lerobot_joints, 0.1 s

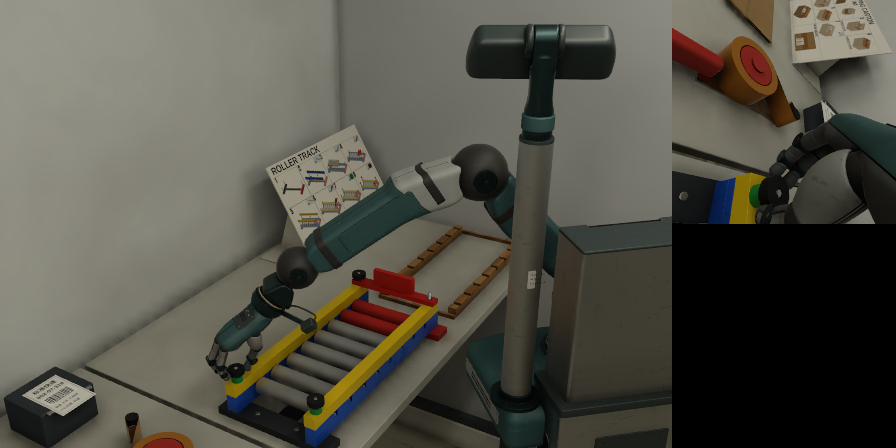R joints -85 32 91 17 -26, 116 649 105, 27 8 -96, -26 96 0, 27, tips 15 28 125, 24 70 126, 6 70 126. Torso joints 499. Base. Camera -1142 655 955, 90 -14 -41, -17 -99 -2
{"j1.pos": -85.2, "j2.pos": 32.0, "j3.pos": 91.0, "j4.pos": 17.0, "j5.pos": -25.5, "grip.pos": 28, "thumb_x.pos": 15.5, "thumb_y.pos": 27.5, "thumb_z.pos": 124.7, "index_x.pos": 23.9, "index_y.pos": 69.8, "index_z.pos": 125.7, "middle_x.pos": 6.4, "middle_y.pos": 69.5, "middle_z.pos": 125.9, "t1.pos": 499.4, "forward.pos": 0.0, "left.pos": 0.0, "turn_left.pos": 0.0}

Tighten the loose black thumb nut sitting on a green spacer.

{"j1.pos": -85.2, "j2.pos": 32.0, "j3.pos": 91.0, "j4.pos": 16.9, "j5.pos": -25.5, "grip.pos": 9, "thumb_x.pos": 17.5, "thumb_y.pos": 48.5, "thumb_z.pos": 117.6, "index_x.pos": 22.0, "index_y.pos": 54.6, "index_z.pos": 121.6, "middle_x.pos": 5.4, "middle_y.pos": 55.4, "middle_z.pos": 120.8, "t1.pos": 499.4, "forward.pos": 0.0, "left.pos": 0.0, "turn_left.pos": 0.0}
